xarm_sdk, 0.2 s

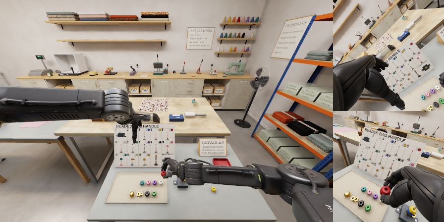R 458 2 197, -6 50 -87, 99 10 -1, 19, tips 13 23 104, 20 55 105, 5 55 105, -8 35 47, -18 35 43. L 502 113 424, 0 0 -100, -100 0 0, 81, tips 13 10 103, 18 -89 104, 3 -90 105, -11 -90 102, -24 -88 86. Base. Camera 145 -2 735, 86 -2 -51, -2 -100 0
right.set_servo_cartesian([458.1, 2.5, 197.1, -179.6, -30.1, 95.5])
right.set_gripper_position(203)
right.move_thumb(12.7, 23.1, 103.7)
right.move_index(20.3, 54.9, 104.8)
right.move_middle(4.7, 55.2, 105.2)
right.move_ring(-8.3, 34.6, 47.5)
right.move_little(-18.3, 34.8, 43.0)
left.set_servo_cartesian([501.7, 113.1, 423.9, 179.9, 0.0, -90.0])
left.set_gripper_position(850)
left.move_thumb(12.7, 10.4, 103.3)
left.move_index(17.7, -89.1, 104.2)
left.move_middle(3.4, -89.6, 105.2)
left.move_ring(-10.5, -90.1, 102.1)
left.move_little(-23.6, -87.9, 85.7)
base.move(0.0, 0.0, 0.0)

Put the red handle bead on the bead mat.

right.set_servo_cartesian([452.7, 12.3, 123.8, -179.9, -30.3, 98.1])
right.set_gripper_position(47)
right.move_thumb(13.6, 35.6, 100.1)
right.move_index(19.2, 48.6, 103.2)
right.move_middle(4.7, 48.4, 102.8)
right.move_ring(-8.4, 34.3, 48.1)
right.move_little(-17.9, 34.4, 43.3)
left.set_servo_cartesian([501.9, 112.9, 423.9, 179.9, 0.0, -89.9])
base.move(0.2, 0.0, 0.0)
